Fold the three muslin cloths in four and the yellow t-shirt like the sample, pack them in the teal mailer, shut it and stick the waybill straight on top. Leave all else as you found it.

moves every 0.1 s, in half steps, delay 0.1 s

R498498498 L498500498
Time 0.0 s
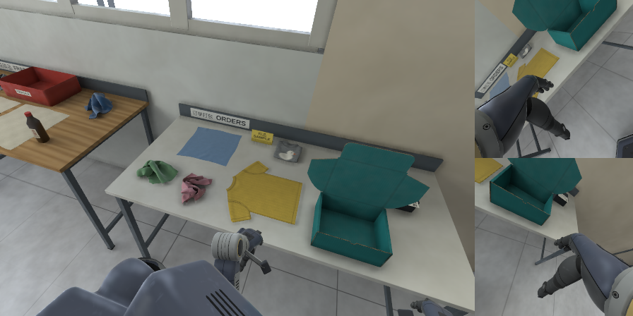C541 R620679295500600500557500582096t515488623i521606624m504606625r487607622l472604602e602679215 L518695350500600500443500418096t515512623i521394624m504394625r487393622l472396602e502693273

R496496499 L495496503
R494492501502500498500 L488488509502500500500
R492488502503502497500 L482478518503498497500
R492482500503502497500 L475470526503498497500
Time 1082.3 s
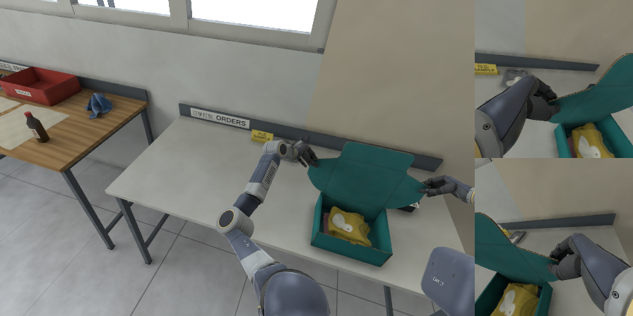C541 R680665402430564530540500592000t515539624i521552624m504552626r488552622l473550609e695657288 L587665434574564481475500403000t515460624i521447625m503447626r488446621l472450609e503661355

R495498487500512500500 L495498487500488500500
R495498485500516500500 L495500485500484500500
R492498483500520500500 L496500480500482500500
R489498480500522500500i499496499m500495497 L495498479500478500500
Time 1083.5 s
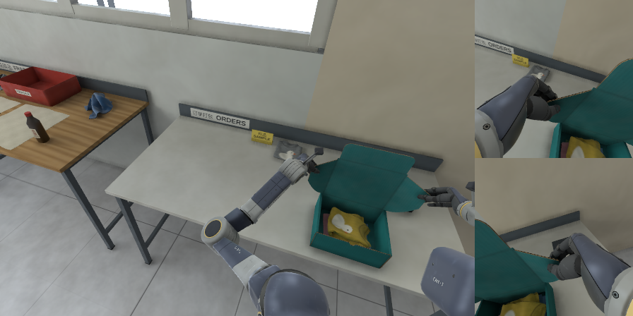C541 R675665394449564558575499567000t514539624i521552625m503553625r487554623l473550609e701656274 L585664425575565515519501402000t515460625i521446625m504446626r488445622l472450609e493665348

R479500488500520500500 L511500477500482500500
R479500490500518500500 L511500477498482500500i500506498
R477500491498518502500e496498517 L514500479498482498500e517498511
R477500491498520502500 L514500479500482498500
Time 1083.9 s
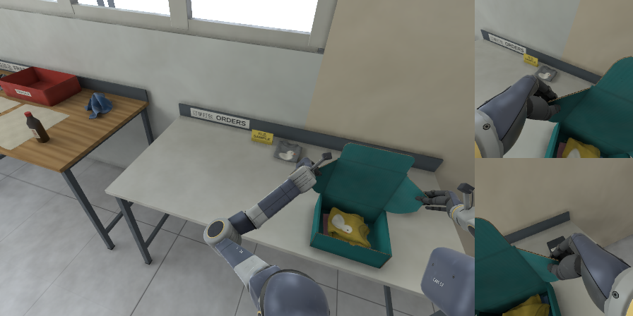C541 R672664391460564565585500553000t515539624i521552625m503552625r487552622l473550609e700657275 L587664421572564527535500406000t515459625i521446625m504446626r488446621l472450609e495666349

R478500493500520500500 L514500479500480500500
R476500493500518500500 L514500481498480500500
R476500493500518500500 L516500480498482500500
R478500495498520500500 L514502481500482500500
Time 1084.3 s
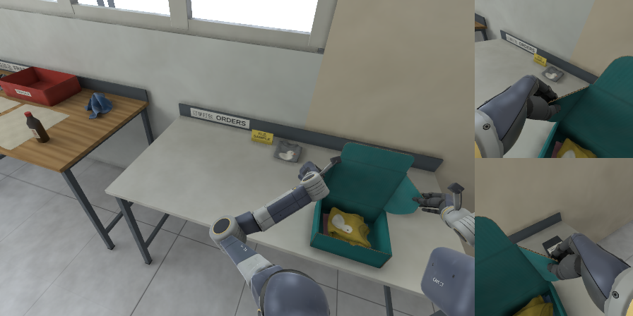C541 R668664390470564571592499540000t515539624i521553625m503552625r487551622l473550609e698658280 L588664417567564538549500413000t516459625i521446626m504447626r488447621l472450609e500667352

R476500495498518502500i499494498 L516502480500484500500
R475500497498514502500e489490533 L517502482498486500500
R477502497498514500500 L517502484498488500500e528488516
R479500498500514500500 L517502484498488502500t500488496i499508497r500499500
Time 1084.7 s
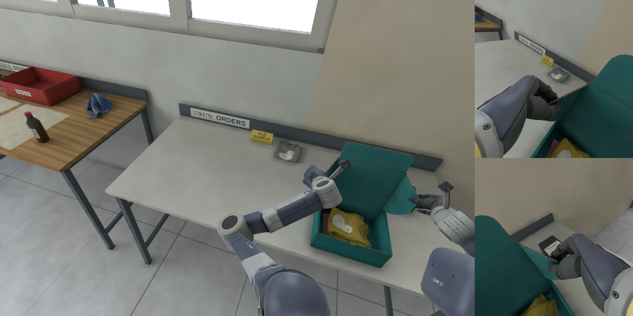C541 R664664389479564574596500528000t515539624i520553625m503552625r487551621l473550609e696656286 L591664415562564546559500419000t516460625i521445626m504447626r488448621l472450609e506666354

R477500499500512500500 L519502486498488502500
R477502499498512500500 L519502486498488500500
R478502501498512500500 L519502486498490500500
R478500501498512500500 L520502487500490500500
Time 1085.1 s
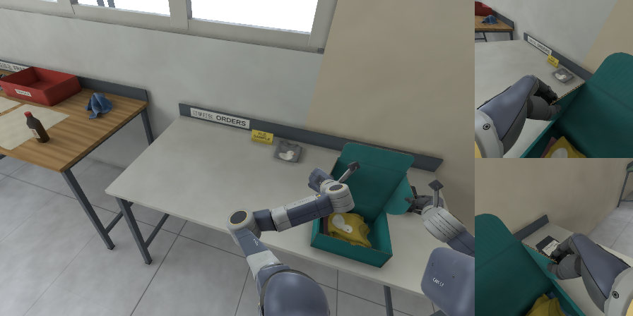C541 R661664389486564576598500519000t515539624i520554626m503552625r487549621l473550609e693656292 L594664412557564551566500425000t516460625i521445626m504448625r488447621l472450609e512664357

R476500503498512500500 L520502489500488500500
R476500503500512500500 L520502489498488500500
R480500502500510500500t500511496i500493497 L520502489498490500500
R482500504498508500500 L518502490498492500500
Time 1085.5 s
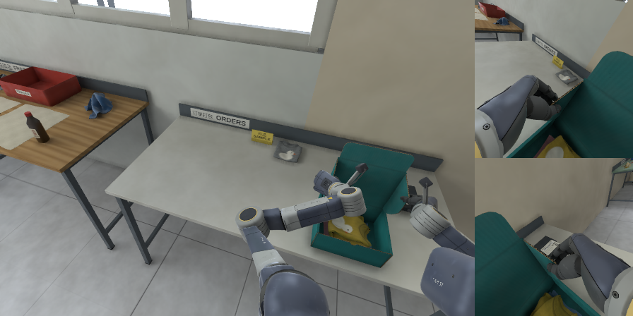C541 R657664390493563577600500509000t516539624i520554626m504551625r487549621l473550609e689655299 L597664411552563557574500432000t516460625i521444626m504448625r488447621l472450609e520664359

R484500503498506500500 L516502490498496502500t498487496i499508497m501504498
R488500503498504500500 L513502493498498500500
R492500500
L507502496
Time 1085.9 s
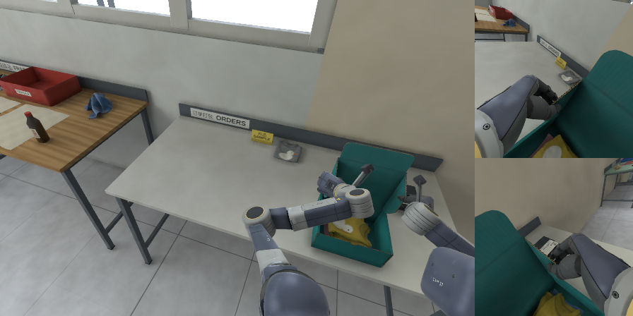C541 R656664390496564577600500505000t516539624i521555626m504551625r487549621l473550609e686655302 L598664410550564559577500436000t516459625i520443626m504447626r488447621l472450609e523663360

Rt499511496m501497499
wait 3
R493502497500498500500 L507504492500504500500t497489496
R490504494502498500500 L506506489
R490506490503498497500 L505508485502504500500
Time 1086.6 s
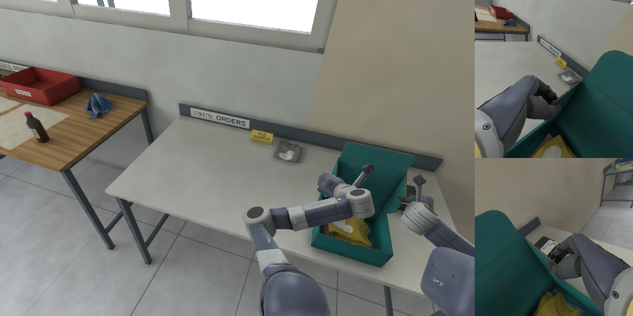C541 R656664390496564577600500505000t516539624i521555626m504552625r487549621l473550609e686655302 L598664410549563559577501436000t516459625i520443626m504447626r488447621l472450609e523663360

R489508488503498497500t498511496e503502495 L504510483504504499500e493506497
R487510487504498499500 L504512479503504497500e495504497
R484512485504498499500 L503514477503504497500
R484514483506496499500 L505516476503504497500
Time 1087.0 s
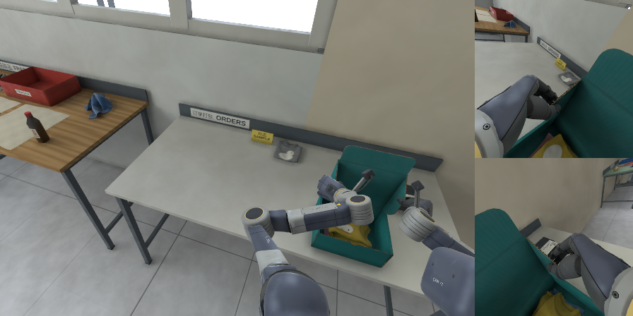C541 R654666388498561579600498504000t516539624i521555626m504552625r487549621l473550609e687656301 L598666407550561562577502436000t516459625i520443626m505446626r488447621l472450609e522664359

R484514485506496499500 L505516476503504497500
R486516485506498499500 L505518478506504499500
R486516485504498499500 L504520479504504499500
R489518486503496497500 L502520479504504499500
